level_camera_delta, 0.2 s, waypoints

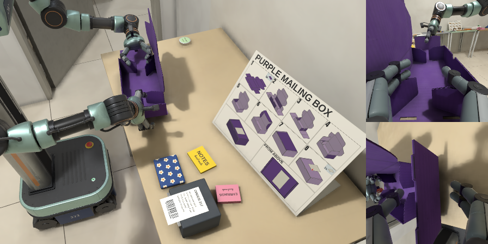R -134 760 707, 21 72 66, 16 64 -75, 88, tips 0 -53 145, 12 52 147, -12 53 146. L -190 741 965, 22 11 -97, -97 11 -21, 58, tips 0 37 145, 12 -39 146, -12 -39 146. Base. Camera 1623, -1 76 65, 100 1 0

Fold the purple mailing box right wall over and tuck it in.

R500497526514496508509t500493500i500507500m500506500 L494515500498500501503t500503500i500500500m500501500 B500500500
